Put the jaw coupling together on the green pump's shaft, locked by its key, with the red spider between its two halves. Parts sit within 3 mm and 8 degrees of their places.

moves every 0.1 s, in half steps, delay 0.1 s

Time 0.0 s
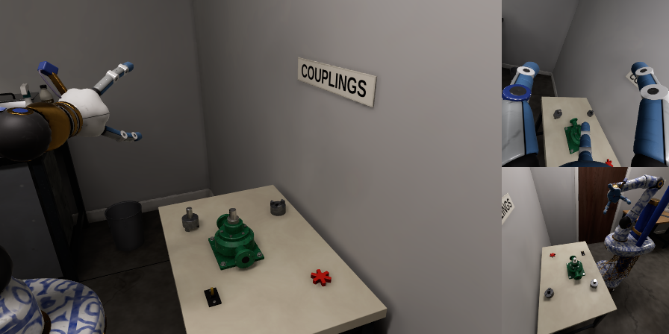C524 R428541430514507599599502485142t500418647i571541647m429541647e339526354

hold
B502503500
B506512500
B512524500
B519535501
B524544501
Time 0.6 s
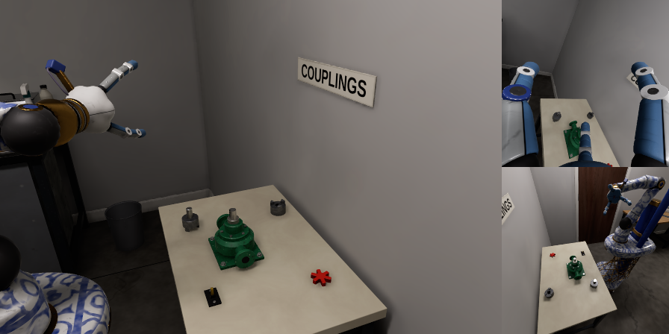C524 R429540438514507599599502485142t500418647i571541647m429541647e340526360

B527550501
B529555500
B530556500
B529555501
B526550501
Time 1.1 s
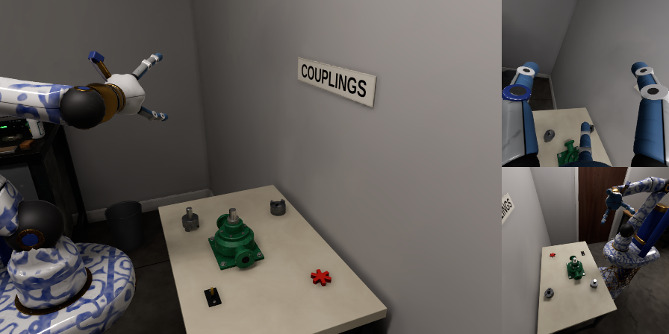C524 R435541470514507599599502486142t500418647i571541647m429541647e346526390

B523543501
B518534500
B513523500
B506511500
hold
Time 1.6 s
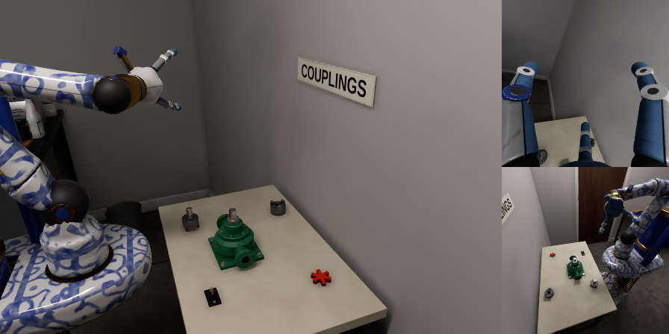C524 R438541490514507599599502486142t500418647i571541647m429541647e350526413

hold
hold
hold
R510510503498500499500t500504500i497498500m503498500
R522522507496500495500t500509500i492495500m508495500
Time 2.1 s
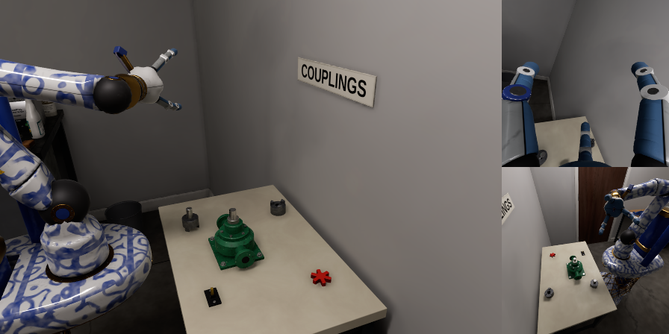C524 R438541490514507599599502486142t500418647i571541647m429541647e350526414

R542542514491500486500t500512500i490494500m510494500
R557558520483500475500t500510500i491495500m509495500
R565564520474500464500t500507500i491495500m509495500
R565564520467500454500t500505500i491495500m509495500
R560562519462496450500t500505500i491495500m509495500
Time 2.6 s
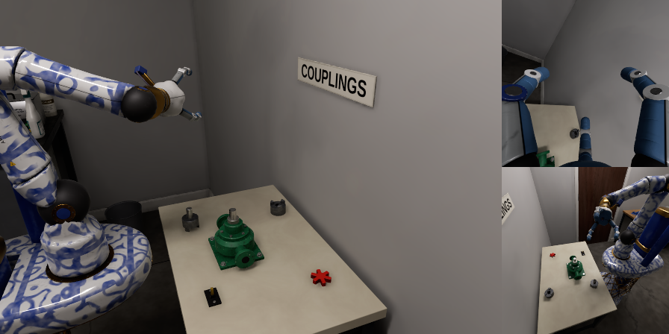C524 R450553494516516597598483487117t500433647i558533647m442533647e363520418

R560562519461494449500t500506500i491495500m509495500
R560562519461492452500t500507500i497498500m503498500
R559562518461492452500t500508500i497498500m503498500
R557564520461488452500t500505500i500500499m500500499
R557562520460486453500t500504500i488494499m511494499
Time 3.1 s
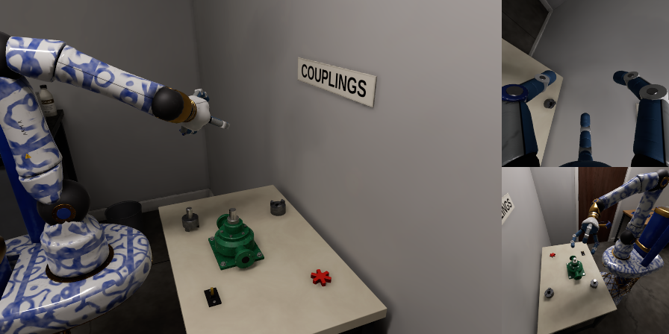C524 R468572500523541588576436510094t500444647i548527647m452527647e379516425

R557564520459484455500t500498500i499499500m501499500
R557564520458484456500t500502499i500500501m500500501
R556564519458482456500i503502500m497502500
R556564519458480459500t500503500
R555566520457476461500
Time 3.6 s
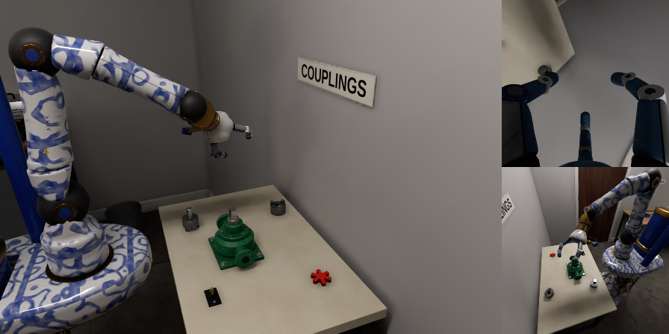C524 R482588504530559575545422544088t500447646i545526647m455526647e394516433

R555566520456476462500
R553566519454474464500
R551566518453474466500
R551568518455472467500
R550570519454470468500
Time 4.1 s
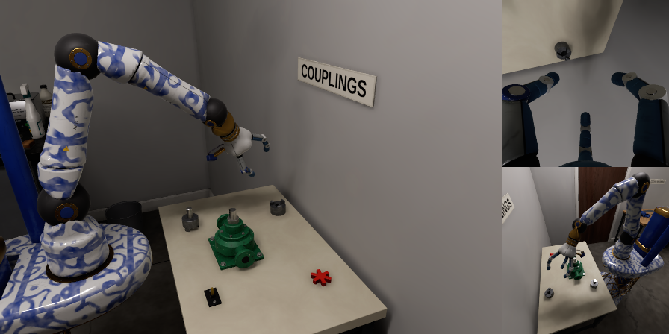C524 R497607509537575555505439579088t500448647i545526647m455526647e410520444

R549574518453470473500
R549576518455472474500
R550578517463476480500
R545578516471482486500
R533562512482490491500
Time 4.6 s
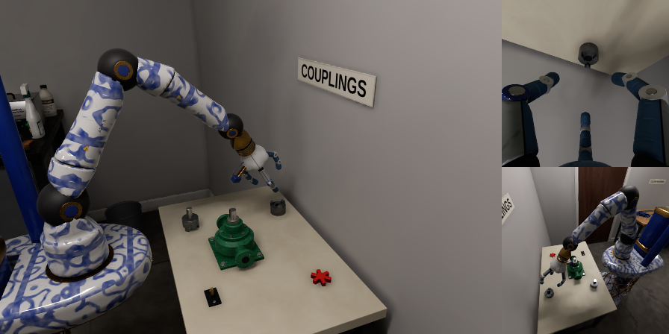C524 R511630514544584533469480593088t500448647i545526647m455526647e423529461

R521538505
R507516500500500497500
hold
R500498500
hold
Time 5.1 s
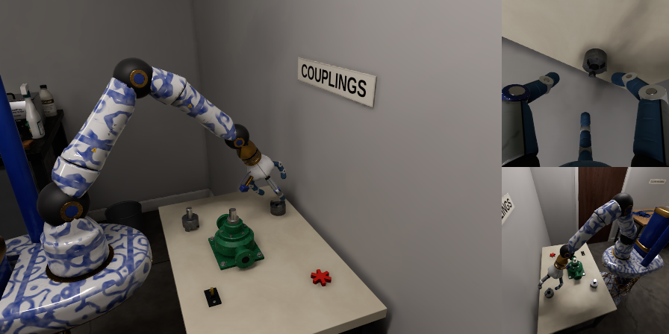C524 R515637515546584530465486593088t500448647i545526647m455526647e429535467

R502500501499500502500t500502500i498498500m502498500
R504504508495498506500t500508500i496497500m507496500
R508512516489496512500t500510500i496497500m505497500
R512524524479492525500t500505500i496498500m504498500e521550553
R515532526471488536500t500503500i496498500m504498500e542578561
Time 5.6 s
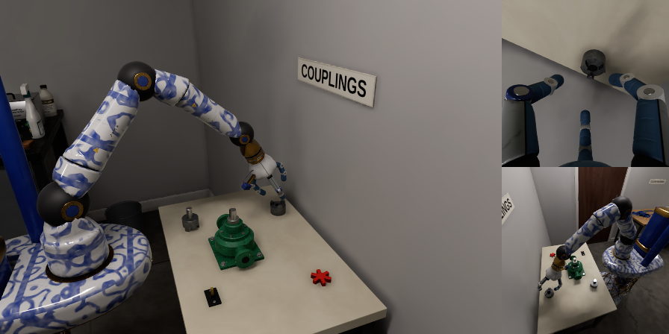C524 R516639517539588526464489593076t500456647i541524647m460523647e430538470

R513542522465484544500i496498500m504498500
R511550515463482547500t500504499i496498499m504498499
R507548508473486537500t500510498i490494498m510494498
R502544504485492524500t500499500i499499500m501500500
R500538500495496511500t500497501m498501501
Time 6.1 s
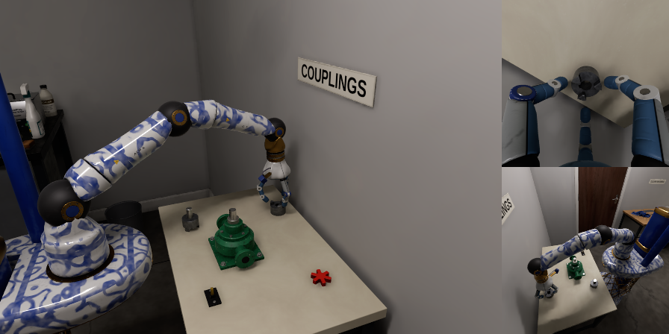C524 R518650521505600503455500589063t500461646i535520646m466520646e445566482

R500534500
R500524500
R500514500
R500506500500500500500
hold
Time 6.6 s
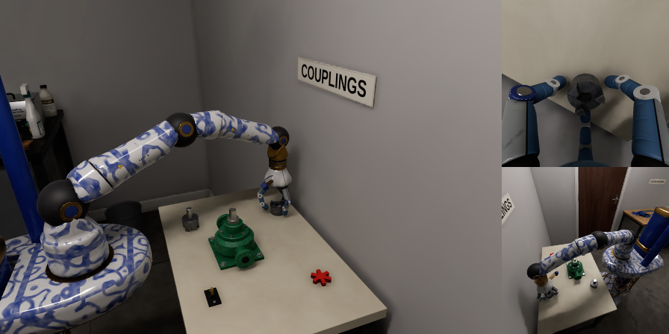C524 R518658521500600500453500588067t500458647i536521646m464521647e449574482

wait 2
Rt500506500i496498500m504497500
R498500499
Rt500506500i496498500m504498500
Rt500506500i496498500m505498500
Rt500506500i496498500m505498500
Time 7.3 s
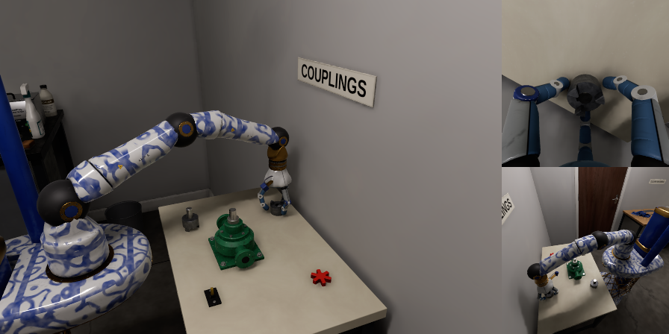C524 R517658521500600500453500588058t500464647i533519646m468518647e449574483

Rt500501500i496498500m504497500
Ri496498500m500499500
Ri496498500
Rt500506498i497498499m505497498
Rt500511497i492495497m512493496
R500494500t500516495i485492494m518490493
R500488500i484491494m518490493
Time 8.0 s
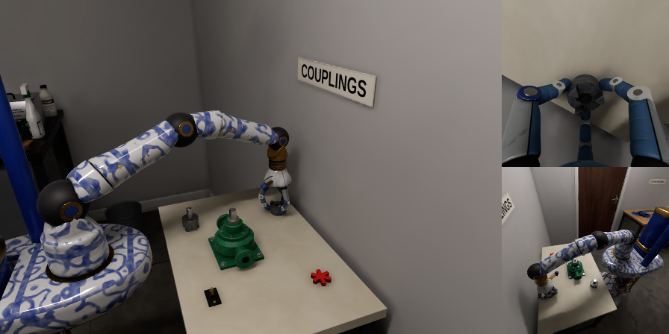C524 R517658521500600500453500588049t500468647i528516646m471517646e449574483

R500474500
R498460496501504498500m517489493
R491442486501520498500
R482432474500538500500
R476434468500554500500
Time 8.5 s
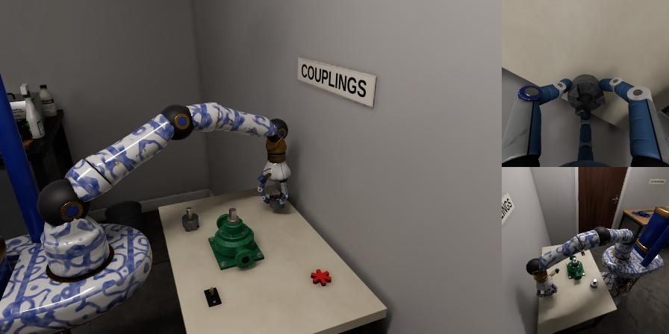C524 R516649519500600500462500592048t500469647i527516646m471517646e447568482

R474442464500564500500
R473448463500568500500e460446498
R472452457500568500500
R469456458500568500500
R470458456500568500500
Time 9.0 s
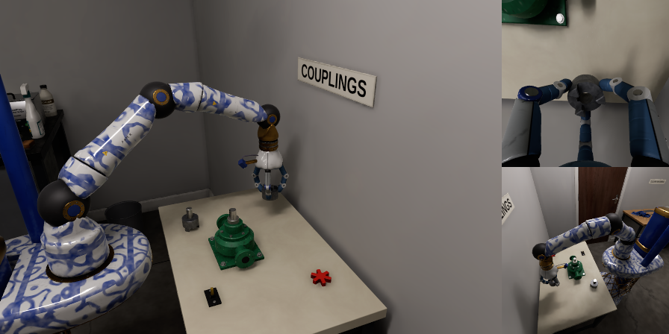C524 R509636509501600501520499598048t500469647i527516646m471517646e437552480

R470458456499570502500
R469460455499570502500
R467464454500568500500
R466466452500568500500e459466492
R466468452500568500500
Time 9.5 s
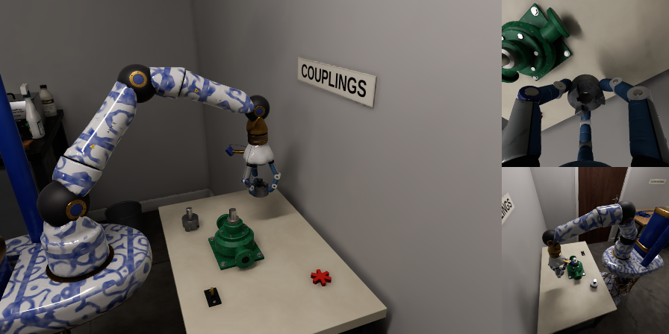C524 R502627499501600501570499571048t500469647i527516646m471517646e427540476

R466470452499568502500
R465472450499570502500
R465474450500568500500
R465478450500568500500
R465482447499568502500
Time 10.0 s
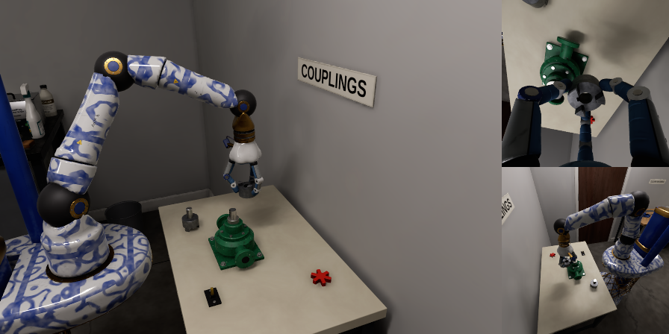C524 R493620485501600501599499515048t500469647i527516646m471517646e416532472

R461488444499562502500e463480486
R457494444499552502500
R464500451500534500500
R478504466500516500500
R487502483499506502500
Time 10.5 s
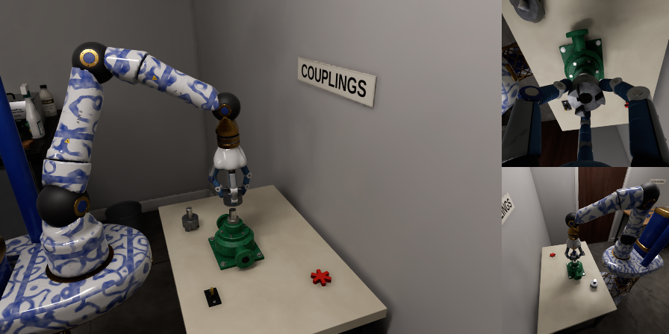C524 R483618471501600501594499465048t500469647i527516646m471517646e407526466

hold
hold
hold
R504502501
R507508500
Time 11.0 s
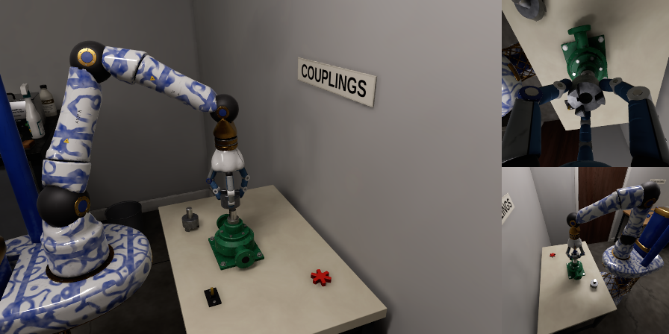C524 R482619469500600500593500462048t500469647i527516646m471517646e406525465

R506512502500498500500
R503514502
R502512501
R501508498
R500508500
